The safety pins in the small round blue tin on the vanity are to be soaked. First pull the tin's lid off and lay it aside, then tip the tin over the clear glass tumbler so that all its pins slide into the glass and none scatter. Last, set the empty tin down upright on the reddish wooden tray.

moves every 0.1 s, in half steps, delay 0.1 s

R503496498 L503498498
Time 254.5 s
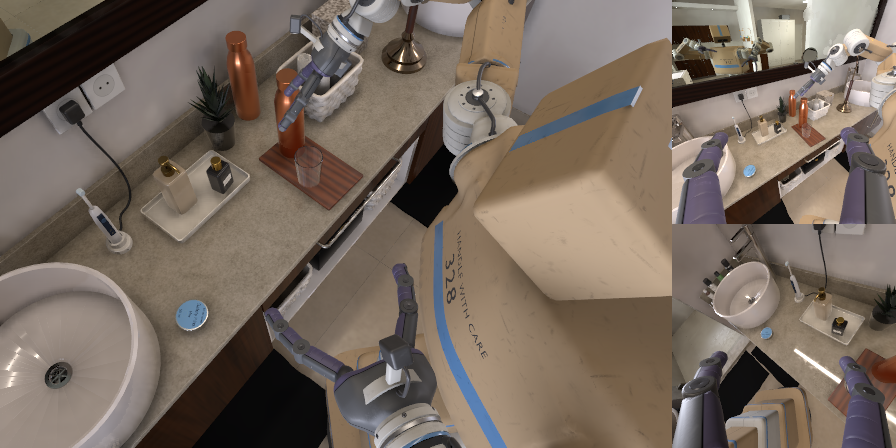C560 R484657403439573470498537593126t500426646i500574647e576620442 L507619295464529589593501537126t500575646i500426647e525623186

hold
R498496497497502500500
R493496493493506497500
R486496490488512496500
R479496488482516495500
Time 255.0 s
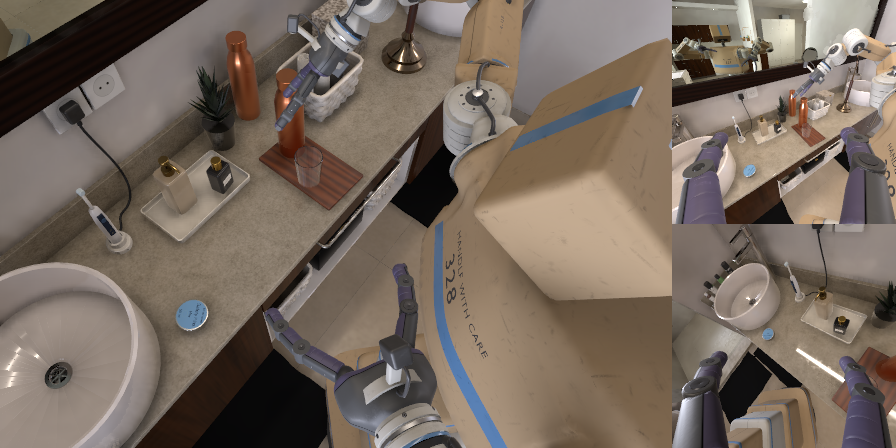C560 R482657402439573469503542591126t500426646i500574647e574620443 L507619295464529589593501537126t500575646i500426647e525623186

R472496485478520493500
R467496481473524492500
R462496478469528490500e460500506
R456498475462532488500e452504504
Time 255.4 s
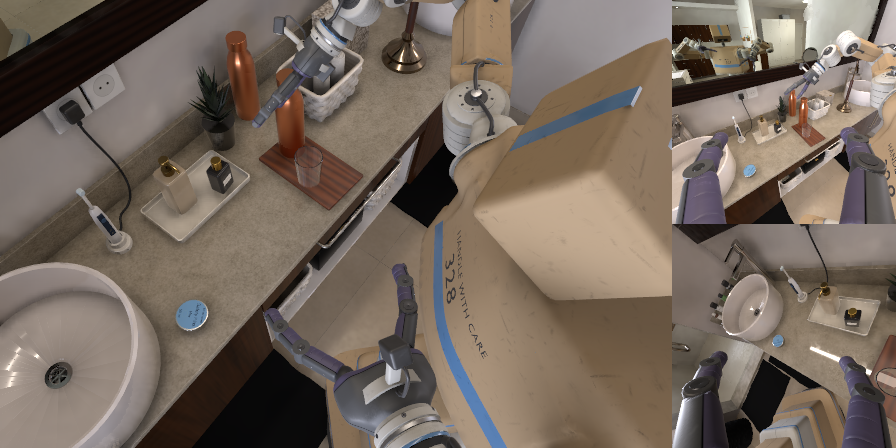C560 R474657398438570465521558579126t500426646i500574647e566620444 L507619295464530589593501537126t500575646i500426647e525623186

R449500470455536485500e443510503
R446504465450540481500e441514503
R444506459445544477500e440514501
R443510457443546474500e434520497
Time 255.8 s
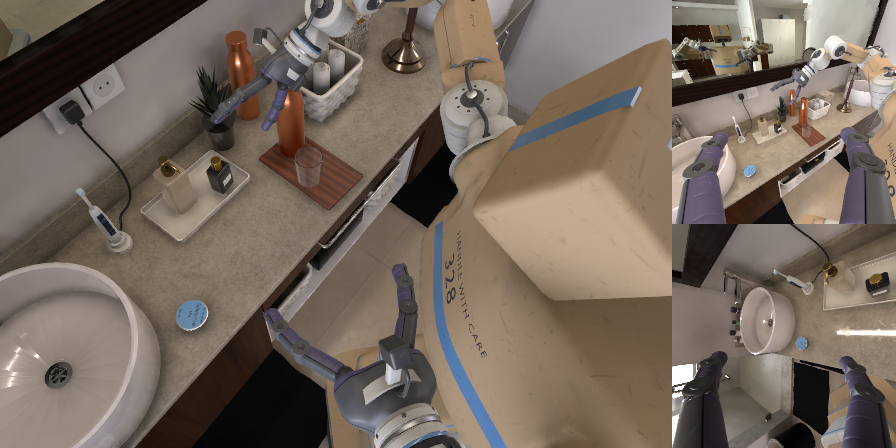C560 R464658392437566460546574550126t500426646i500574647e557622445 L506619295464530588593501537126t500575646i500426647e525623186

R439514452438550470500
R439522448433552467500
R440528446428554463500
R442534445424558458500
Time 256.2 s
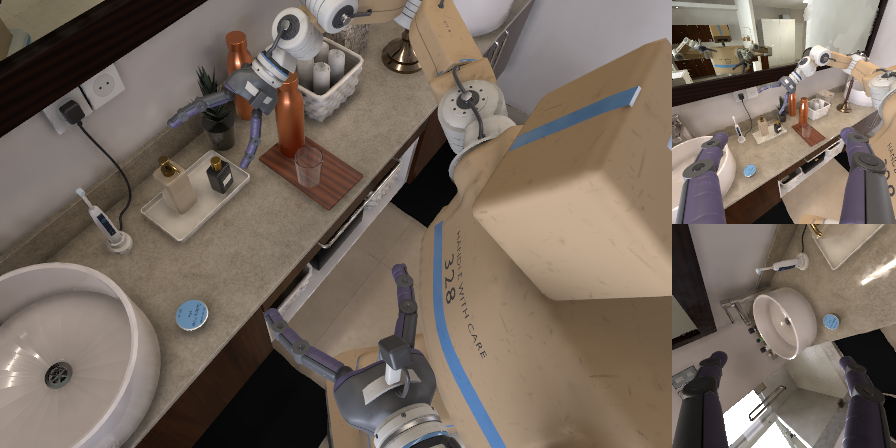C560 R448663381436560452574566484126t500426646i500574647e539630443 L506619295464530588593501537126t500575646i500426647e525623186

R444542441421560453500e437556476
R447548439420562449500e434566468
R451556441419564444500
R456562441417566441500
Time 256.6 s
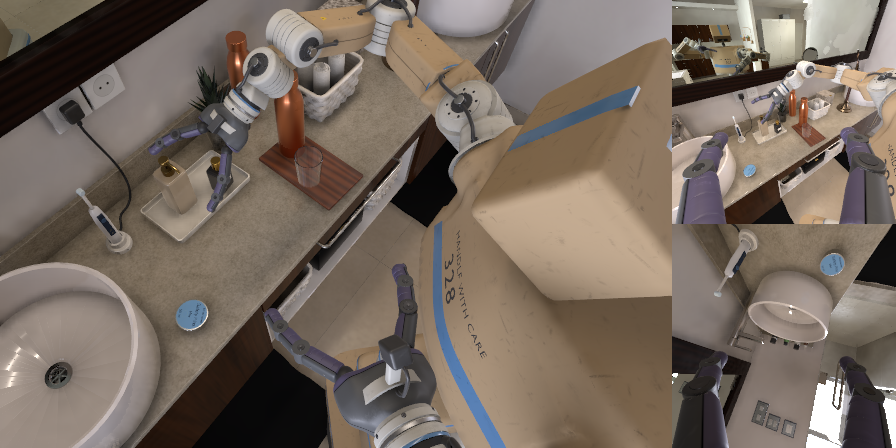C560 R436674368435555447567509427126t500426646i500574647e526642437 L506619295464530588593501537126t500575646i500426647e525623186

R462572439415568438500
R470576443416566437500
R478578447419568437500
R483580451421570436500
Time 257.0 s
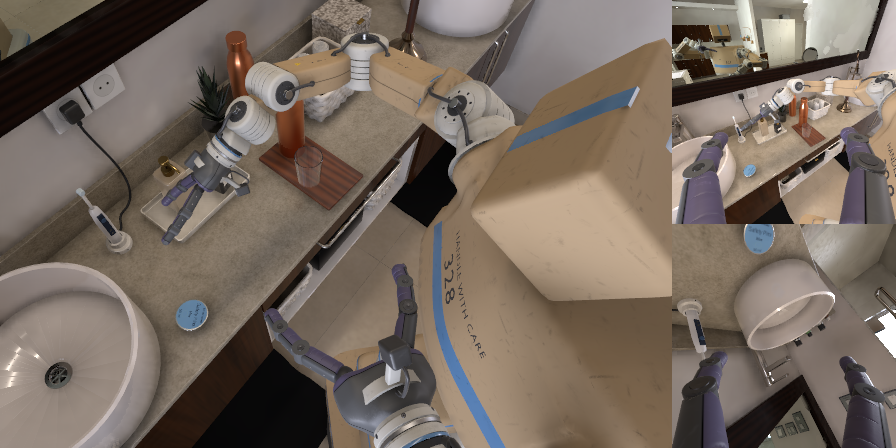C560 R428691356434553446512437423126t500426646i500574647e519658427 L506619295464530588593501537126t500575646i500426647e525623186

R490576461426570437500
R495572469429570437500e495570447
R500568476434570441500
R505566482441570444500
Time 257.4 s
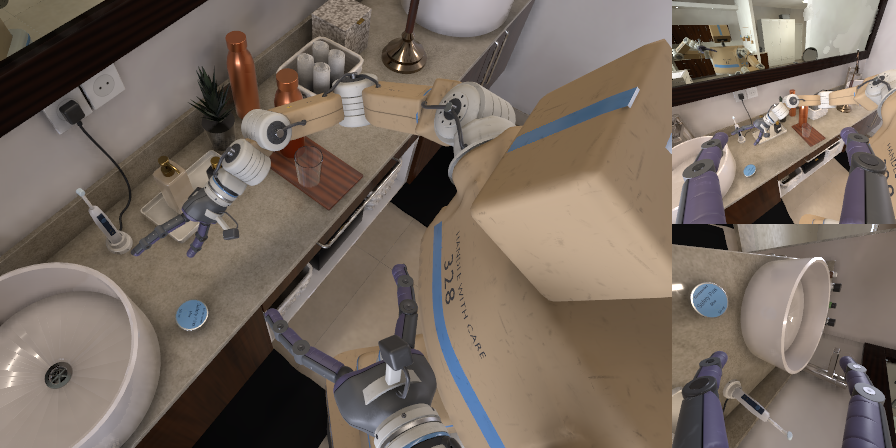C560 R426707349433557452449418474126t500426646i500574647e518672417 L507619295464530589593501537126t500575646i500426647e525623186

R511566485442568445500
R515562487447564449500
R519560489452562453500
R522558489457560457500
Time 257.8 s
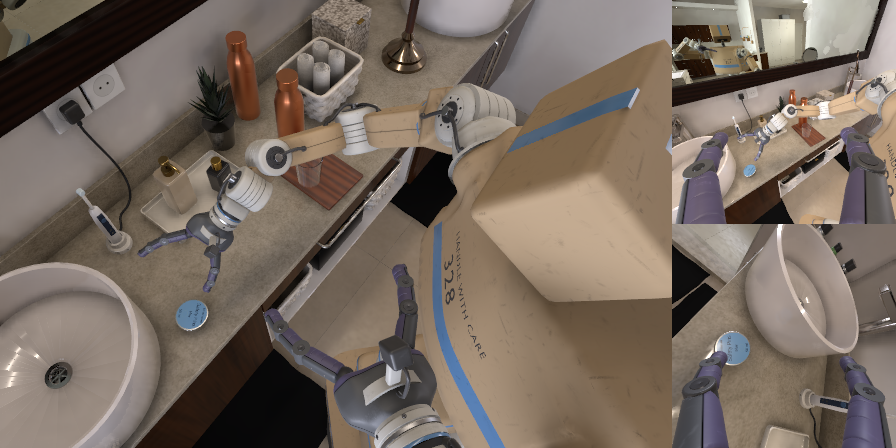C560 R429722347436565459424446536126t500426646i500574647e520682408 L507619295464529589593501537126t500575646i500426647e525623186

R523556491461556462500
R525550490465550464500e511526468
R524544493470544467500e508520473
R524538493476538473500e509518474
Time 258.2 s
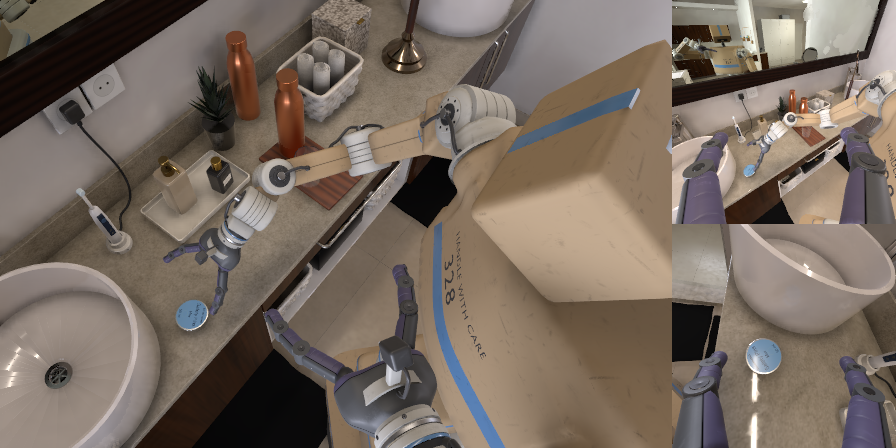C560 R434734345440572464434481573126t500426646i500574647e524688401 L507619295464529589593501537126t500575646i500426647e525623186

R523530494482532478500e508516477
R518522495486524483500e506510481
R512516496489518488500e504506488
R509508499493510493500
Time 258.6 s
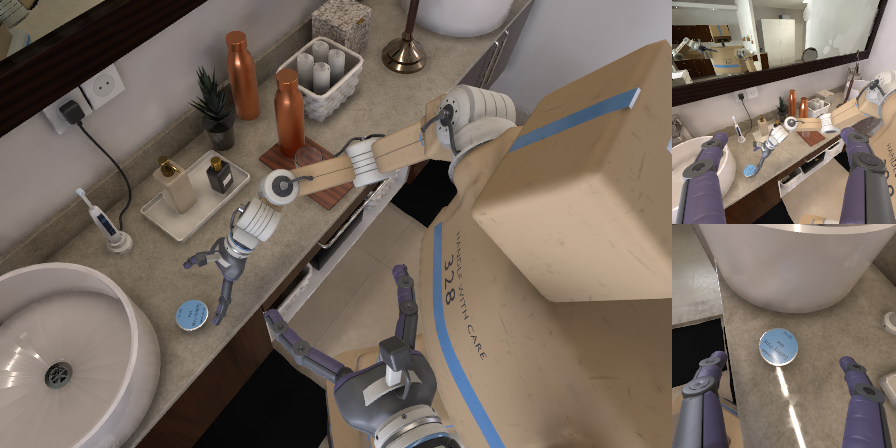C560 R437740344444576467448499585126t500426646i500574647e526691398 L507619295464529589593501537126t500575646i500426647e525623186

R507502500498504497500
hold
hold
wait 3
R503494500
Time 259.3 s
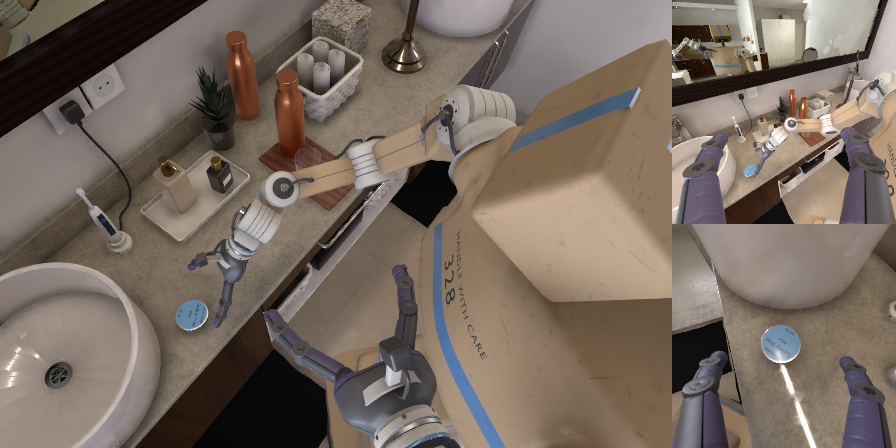C560 R438740344444576467450500586126t500426646i500574647e526691397 L507619295464529589593501537126t500575646i500426647e525623186

hold
hold
hold
L503498500502500499500
L500500507507500485500
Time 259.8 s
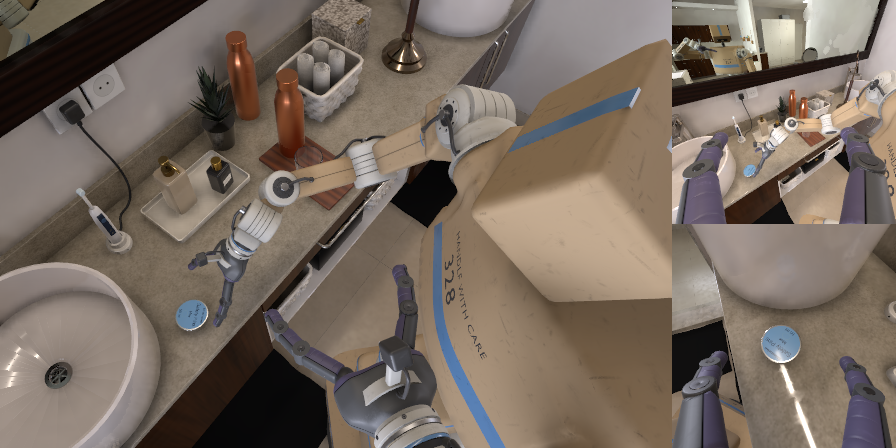C560 R438740344444576467450500586126t500426646i500574647e526691397 L507619295464529589593501537126t500575646i500426647e524623186

L491504519517500461500e492526506
L477510531531498432500e488546511
L456518538546494402500e488570514
L429532542558490377500e489594520
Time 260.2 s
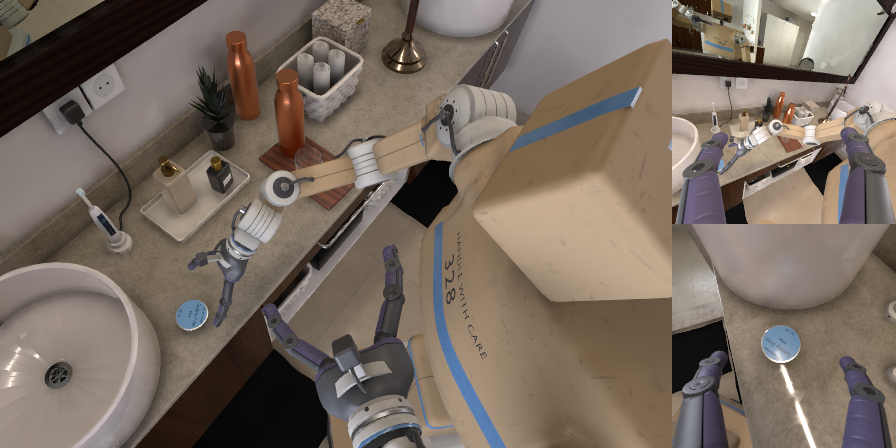C560 R438740344444576467450500586126t500426646i500574647e526691397 L501622301476524594580450534126t500575646i500426647e522632188

L397558538564484358500e496610525
L373596528567476348500e506620530
L358650514568468342500e520630535
L367702498564464350500e535630536
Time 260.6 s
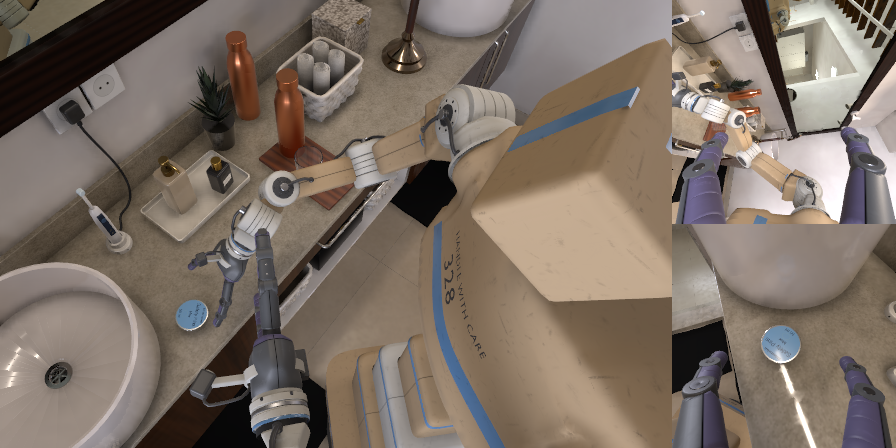C560 R438740344444576467450500586126t500426646i500574647e526691398 L475642308475503597483401499126t500575646i500426647e523656195

L395748483559458358500e548626540
L436770472551456371500e559614539
L480770465542456390500e565600540
L518740463534460413500e564580536
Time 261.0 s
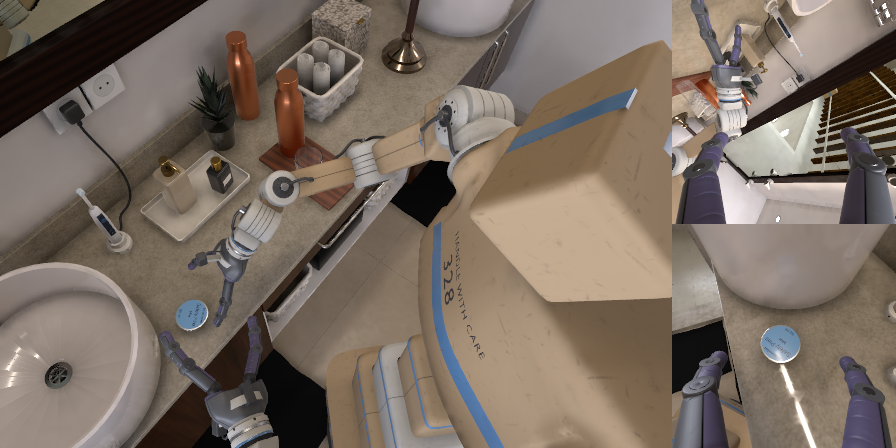C560 R438740344444576467450500586126t500426646i500574647e526691398 L459696303449504586419462454126t500575646i500426647e534679203

L537694466524468434500e555562530
L540640474517476454500e543544523
L530582484508486473500e528524515
L514530492502494489500e510508508
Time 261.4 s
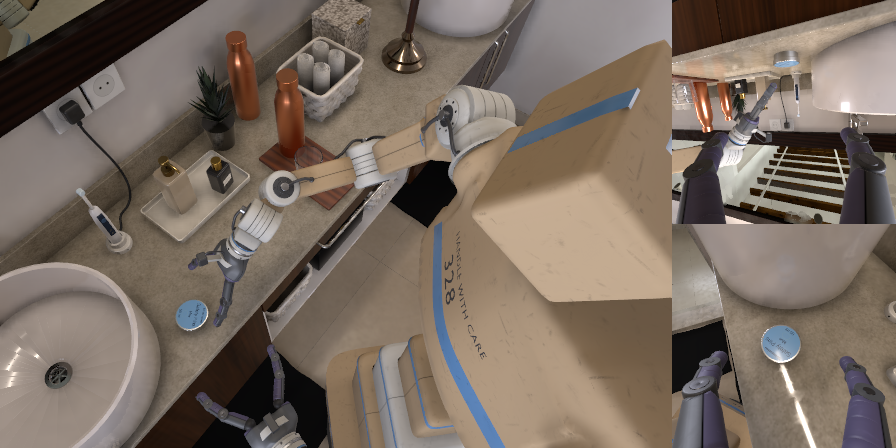C560 R438740344444576467450500586126t500426646i500574647e526691398 L465728297438513578422499438126t500575646i500426647e543689207

Le501502502
hold
hold
L503496500
hold
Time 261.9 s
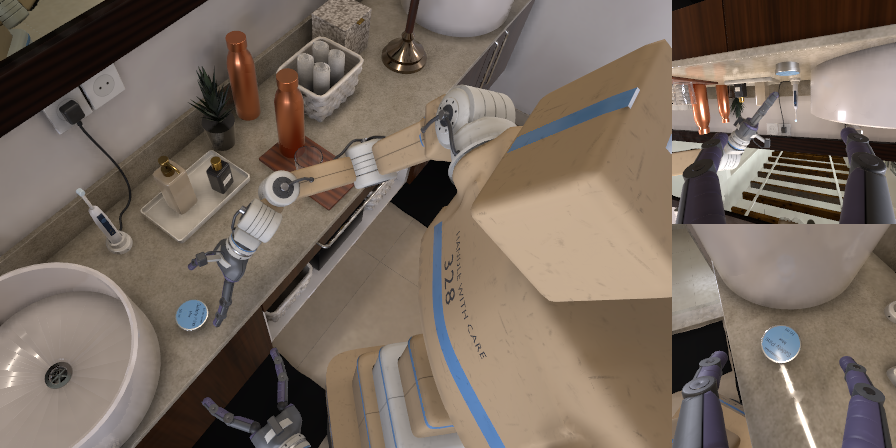C560 R438740344444576467450500586126t500426646i500574647e526691397 L466729297438514577422500437126t500575646i500426647e544689207

L504496499
L504494499
hold
hold
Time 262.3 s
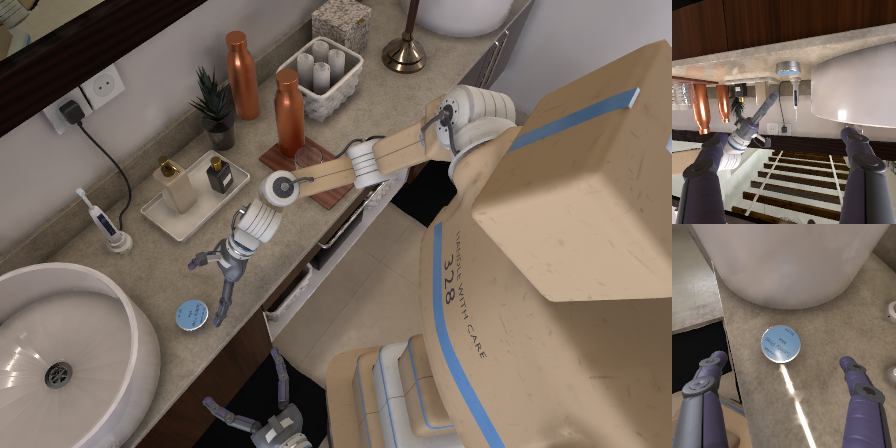C560 R438740344444576467450500586126t500426646i500574647e526691397 L466728297438514577422500437126t500575646i500426647e544689207

R488506489t500503500i500497500 Lt500497500i500504500
R471518479t500512500i500488500 Lt500488500i500512500
R463534472500498503500t500512500 Lt500488500i500512500
R467548474t500510499i500490499 Lt500490500i500511500
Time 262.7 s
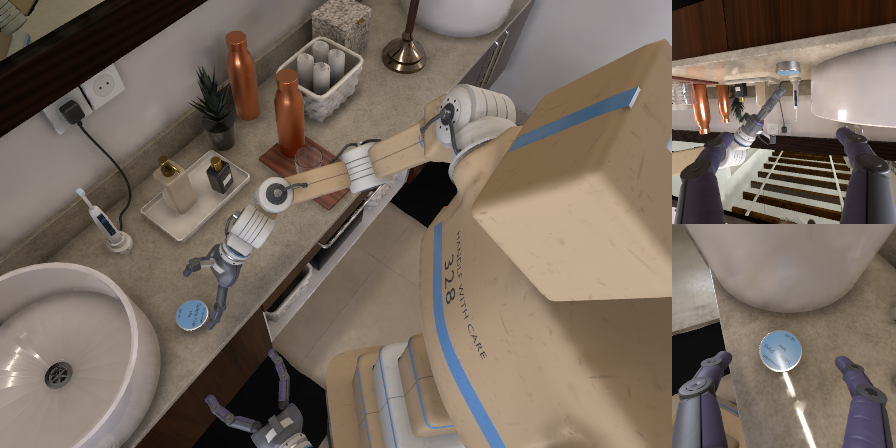C560 R432744341444576467449500586111t500436646i500563647e522691393 L466728297438514577422500437111t500564646i500437647e544689207

R477550482498498504500t500507500i500489500 Lt500493500i500511500
R489542491t500505500i500489500 Lt500495500i500510500
R497530495t500505500i500495500 Lt500495500i500504500
R500518497t500506500i500496500 Lt500494500i500504500
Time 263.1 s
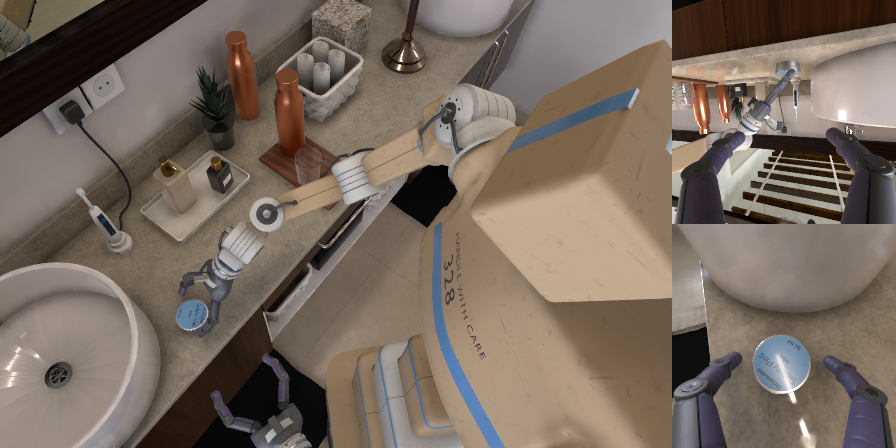C560 R429754338443575465448500586091t500444646i500552647e519691387 L466728297438514577422500437092t500556646i500448647e544689207

Rt500499500i500494500 Lt500501500i500506500
Rt500511501i500475498 Lt500489501i500526498
Rt500503500i500499500 Lt500497500i500500499
Rt500504500i500500501 Lt500498499i500493500
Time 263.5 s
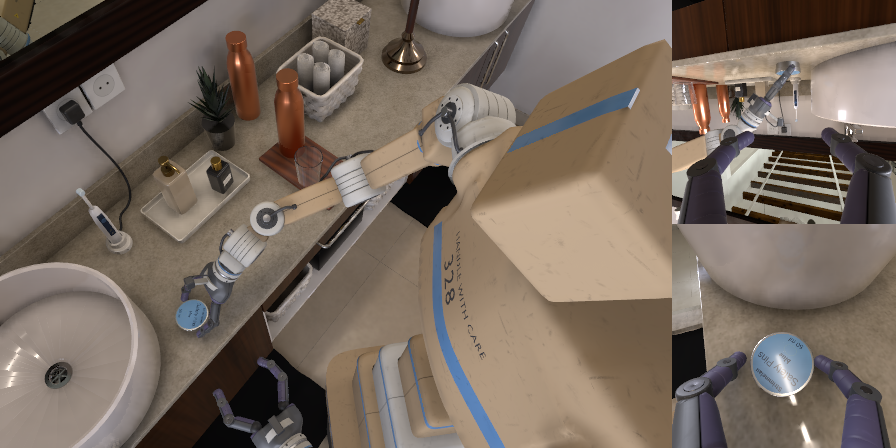C560 R429755338443575465448500586072t500451647i500539646e519691387 L466728297438514577422500437071t500549647i500462646e544689207

Rt500499499i500512500
Ri500507499
Rt500505499i500496499
Rt500506500i500495500
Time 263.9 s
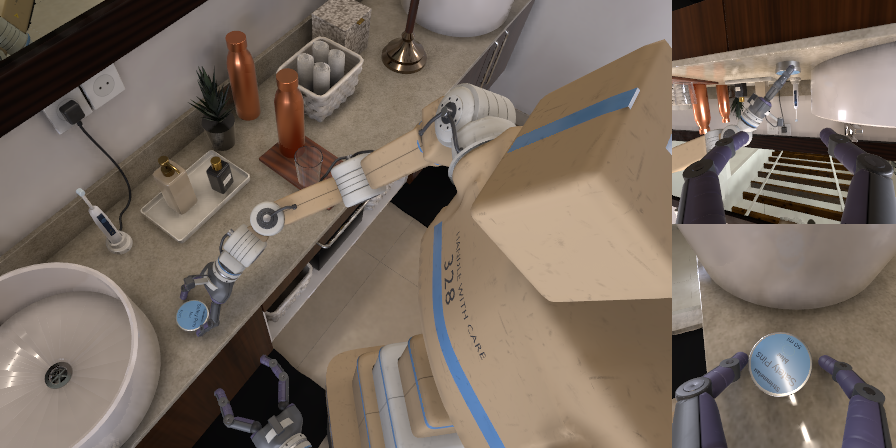C560 R429755338443575465448500586080t500451646i500548646e519691387 L466728297438514577422500437083t500550646i500450647e544689207

Ri500495500
Rt500503500i500495500
Rt500498500i500498500
Rt500503500i500492500
Rt500508500i500486499
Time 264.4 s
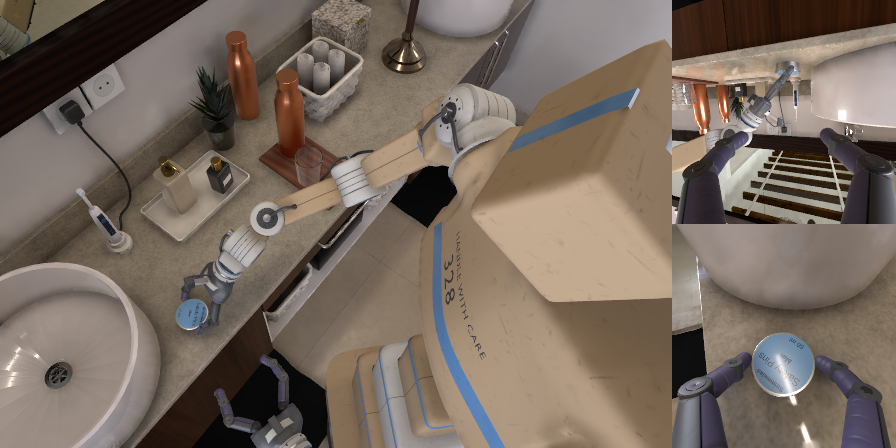C560 R429755338443575465448500586071t500454646i500542647e519691387 L466728297438514577422500437083t500550646i500450647e544689207

Rt500512499i500484498
hold
Rt500514499i500482498
Rt500513499
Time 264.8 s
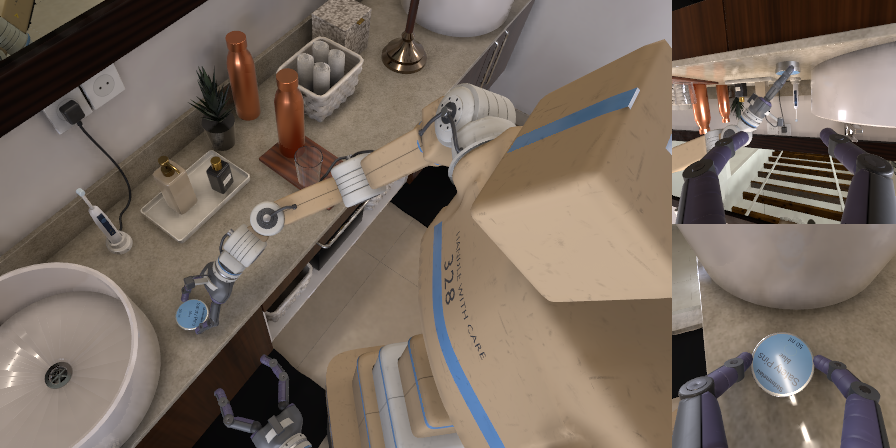C560 R429755338443575465448500586068t500456646i500541647e519691387 L466728297438514577422500437083t500550646i500450647e544689207

hold
hold
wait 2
R502486499 L501498502t500496500i500503500
R503474498 L501500504t500491500i500511500
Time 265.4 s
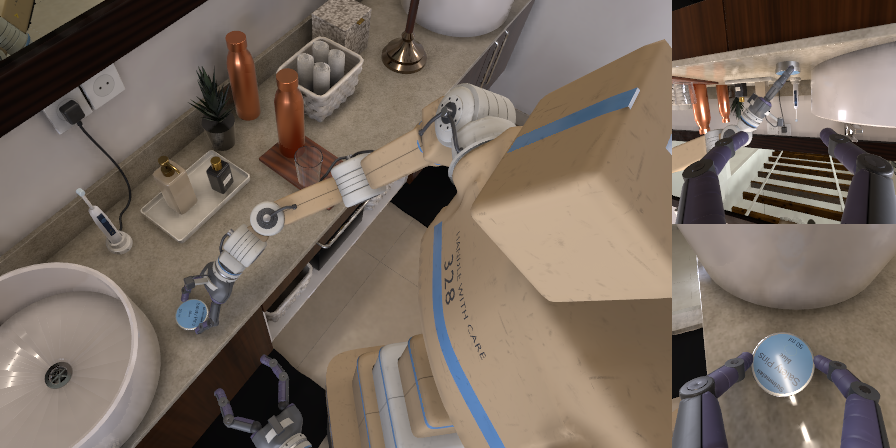C560 R429755338443575465448500586068t500457646i500541647e519691387 L466728297438514577422500437082t500549646i500451647e544689207

R506458498 L497502507t500496500i500504500
R510444493500496500500 L496504508t500503500i500498500
R517430483500490500500e495490518 L492508510
R528426473500484500500 L492510513500498500500t500503500
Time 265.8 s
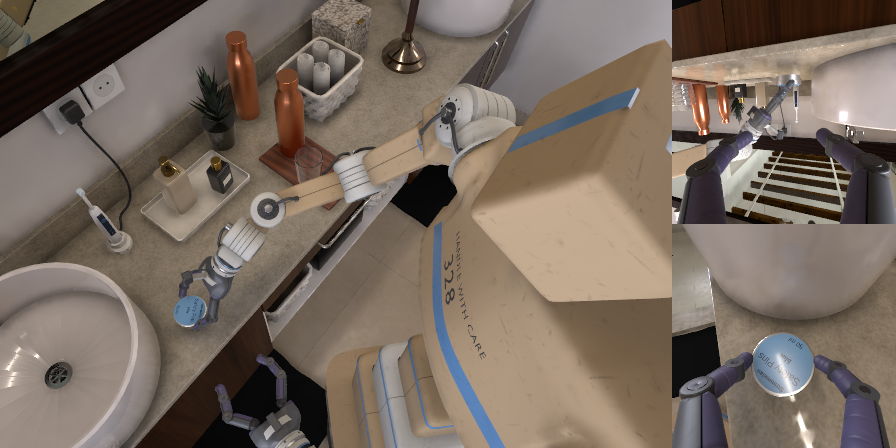C560 R430746337444575464447500585068t500457646i500541647e520691389 L465730298438514577422500437076t500547646i500454647e543690209

R540434462500478500500 L490510514
R550444453500472500500 L492510513
R559458444500468500500 L492510513
R559472441499468498500 L490510514
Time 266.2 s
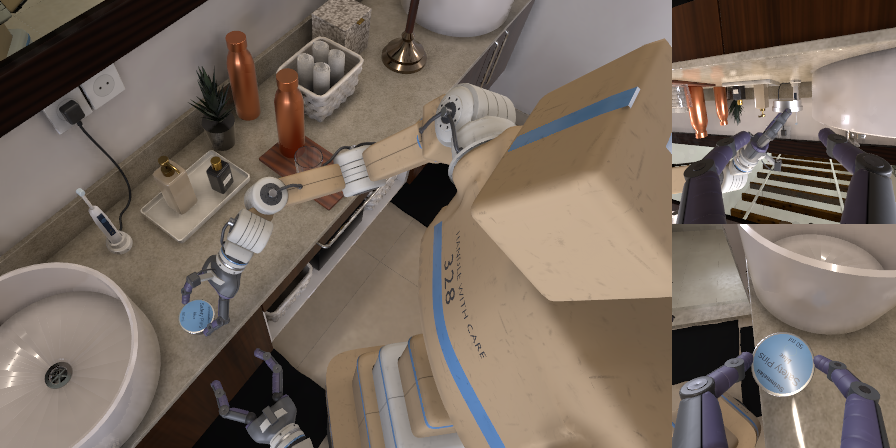C560 R440732327451574454431499572068t500457646i500541647e520690391 L462733302437514577422500437080t500548646i500452647e541691216

R554486448499474498500 L492508513
R547492455499480498500 L492508510
R535494466500486500500 L494506509
R524496476500490500500 L494504509
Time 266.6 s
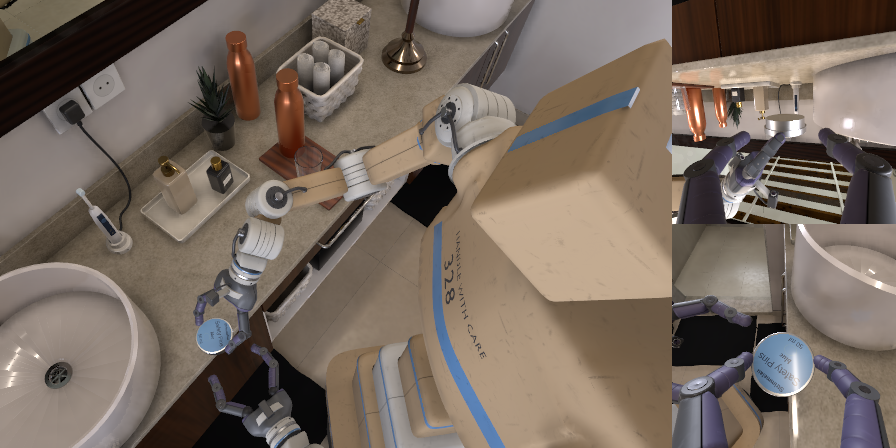C560 R450730317459574448421500561068t500457646i500541647e520691389 L460735304437514577422500437080t500548646i500452647e540691221

R515498487 L487500516
L481498525
L477496533
L476496532
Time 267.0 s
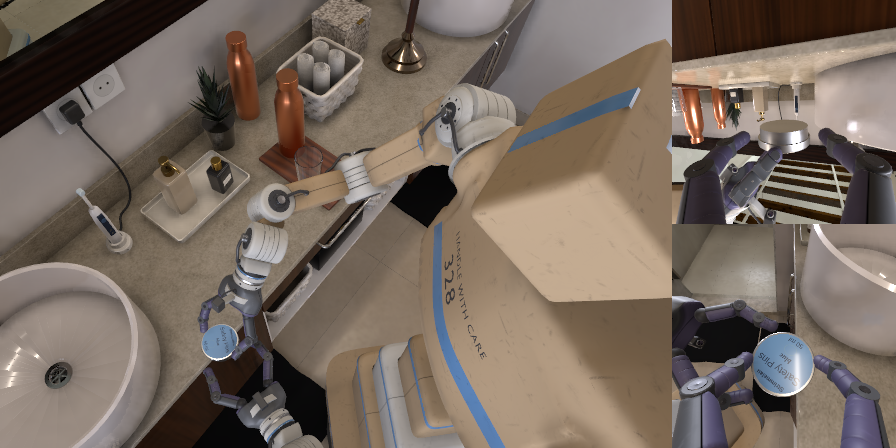C560 R452731316460575447420500560068t500457646i500541647e520691388 L456736310438514577422500437080t500548646i500452647e537690229

R502496499 L480496527
L487498516
L496498508
hold
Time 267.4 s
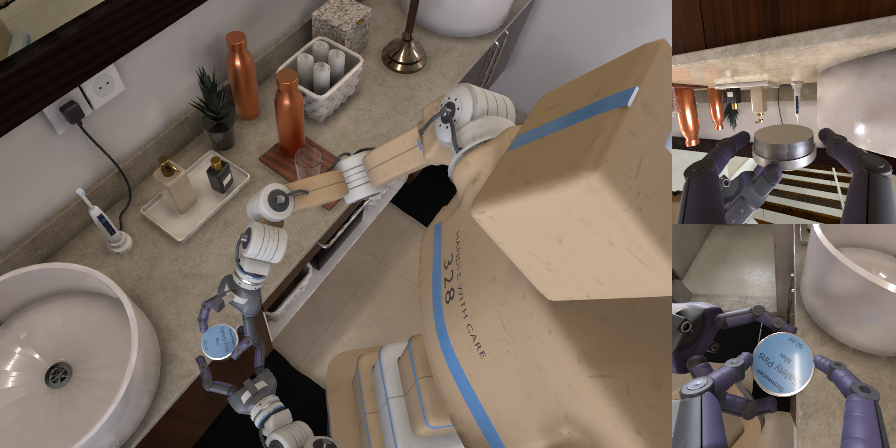C560 R451730316460574446420500560068t500457646i500541647e520691388 L452736314437514577423500437080t500548646i500452647e535689236

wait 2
L503496498
hold
R503498498
hold
R503496498
hold
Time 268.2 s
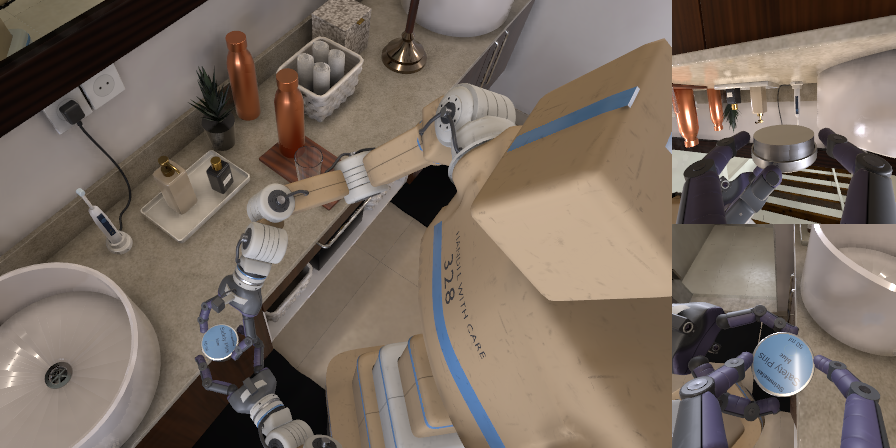C560 R452730315460574446420500560068t500457646i500541647e520691388 L452736314437514577423500437080t500548646i500452647e535689236

hold
Lt500494500i500504500
hold
Li500505500
Lt500496500i500505500
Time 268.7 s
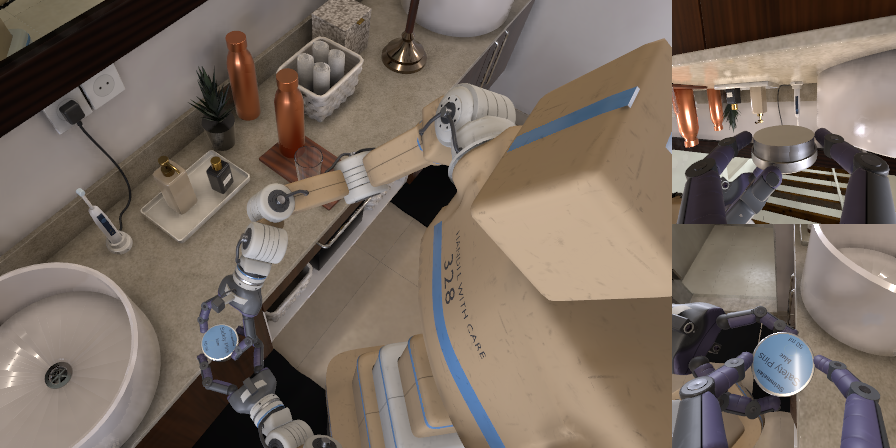C560 R452730315460574446420500559068t500457646i500541647e520691388 L452736314437514577423500437071t500543646i500456647e535689236

Lt500496500i500505500
Lt500496500i500505500
Lt500499500i500501500
Lt500496499i500507499
Lt500491499i500514498
Lt500488498i500518497
hold
Lt500487498i500518497
hold
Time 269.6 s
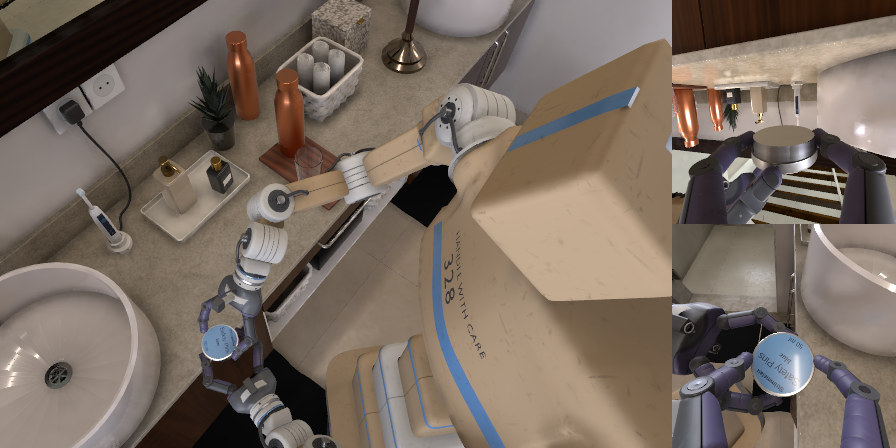C560 R452730315460574446420500559068t500456646i500541647e520691388 L452736314437514577423500437062t500539646i500460646e535689236

hold
hold
hold
L502496496
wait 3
R502492499
R502486499
R502480499
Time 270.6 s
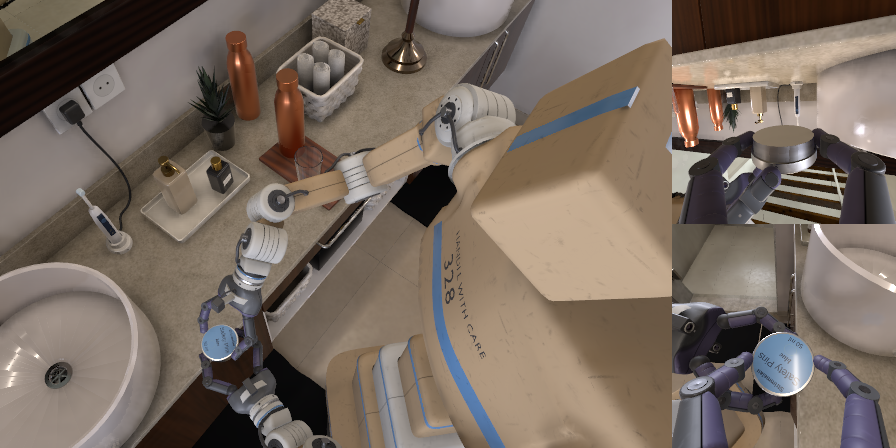C560 R452730315460575446420500559068t500457646i500541647e520691388 L452735314437514577423500437062t500539646i500460646e535689236

R501472502
R491464516
R477460531502502499500
R461466552502510496500
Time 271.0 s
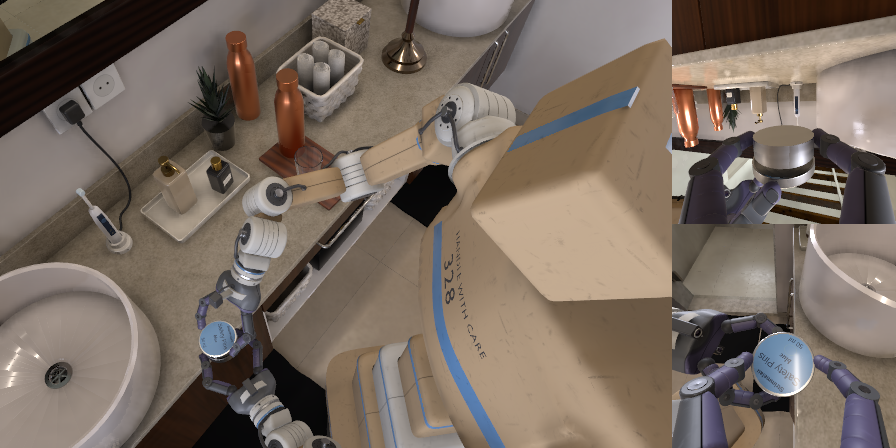C560 R450724318460574447420500560068t500457646i500541647e516688389 L452736313437514577423500437062t500539646i500460646e535689236

R449480567502522496500e473472524
R447502571505530497500
R451522566507532495500
R458546559505532494500
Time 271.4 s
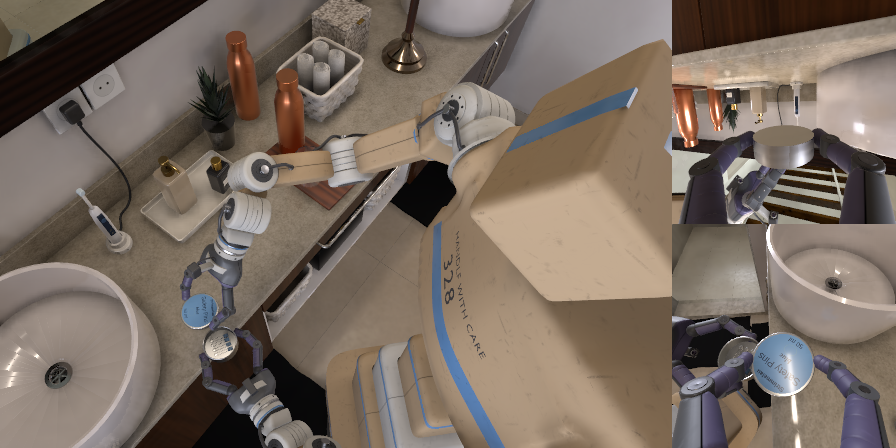C560 R439723332454577456431501572068t500457646i500541647e513684393 L452736314437514577423500437062t500539646i500460646e535689236

R466566549505530497500
R475582537505524497500
R481590528504518499500
R488586518503510500500
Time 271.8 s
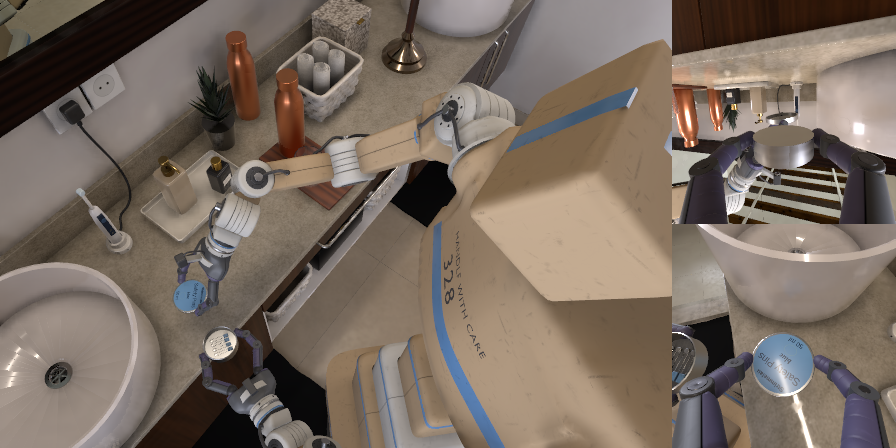C560 R431738342450580467446501584068t500457646i500541647e516687393 L452736314437514577423500437062t500539646i500460646e535689236

R495580511
R500564503501502502500
R503550500
R503530498
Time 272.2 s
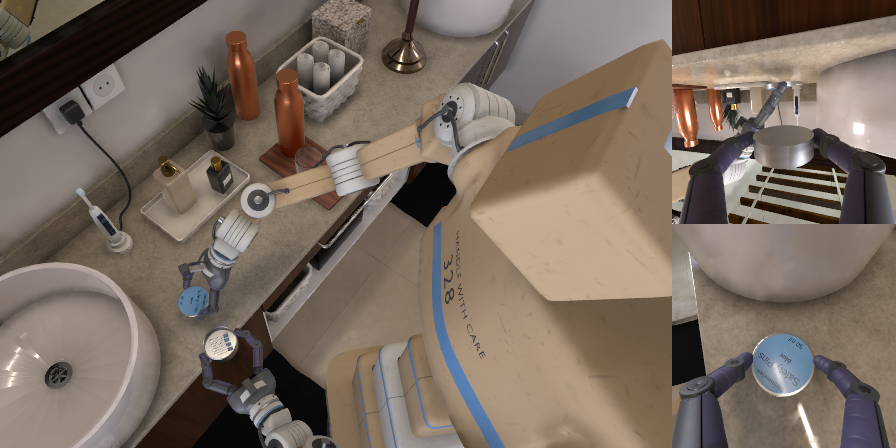C560 R429754345449581469449501586068t500457646i500541647e516688389 L452736314437514577423500437062t500539646i500460646e535689236

R503514498
R503504498
R504500499
hold
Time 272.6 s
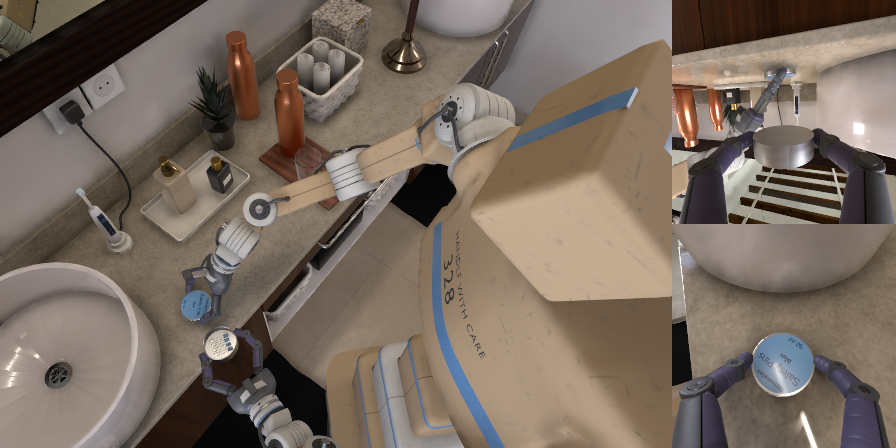C560 R429758344449580469449500586068t500457646i500541647e517689388 L452736314437514577423500437062t500539646i500460646e535689236

hold
Rt500509499i500486498
Rt500503500i500495500
Rt500499500i500501500
Rt500497500i500503500
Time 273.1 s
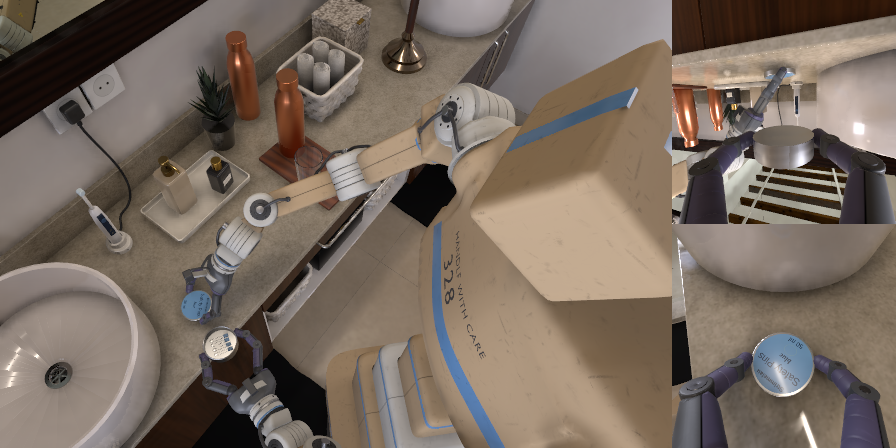C560 R429758344449580469449500586071t500455646i500542647e517689388 L452736314437514577423500437062t500539646i500460646e535689236

Rt500495500i500505500
Rt500494500i500507500
Rt500497500i500505500
hold
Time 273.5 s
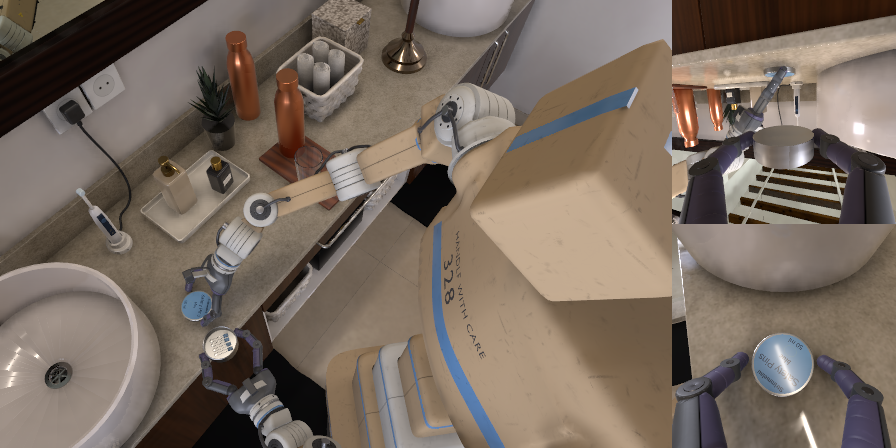C560 R429758344449580469449500586083t500450646i500549647e517689388 L452736314437514577423500437062t500539646i500460646e535689236

R502494499
R503478498e496492508
R503460498
R505440497
R508424494498498501500
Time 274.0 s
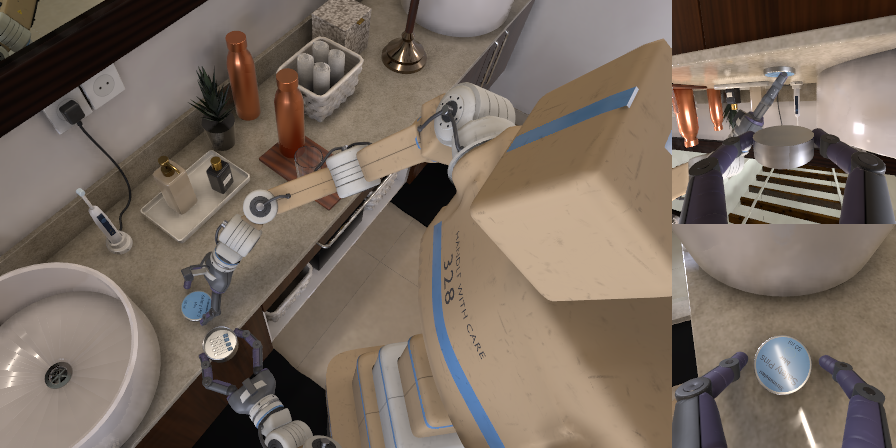C560 R430753344449580469449500586083t500450646i500549647e517688391 L452736314437514577423500437062t500539646i500460646e535689236

R515412490500496503500
R523402481500492503500
R533402474497486502500e488488511
R542408466495482503500e486488508
